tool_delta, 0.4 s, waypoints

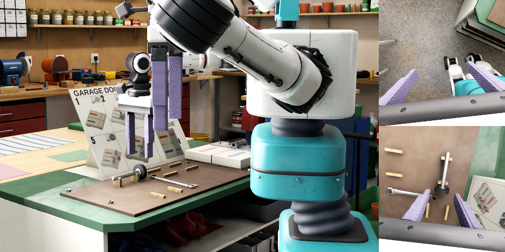R -144 343 1575, 0 100 0, -77 0 64, 60. L -38 153 1000, 0 100 0, 16 0 99, 128. Base. Camera 437, 0 17 99, 100 0 0

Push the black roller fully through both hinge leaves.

R499501556500500500500 L500500500 B500500500
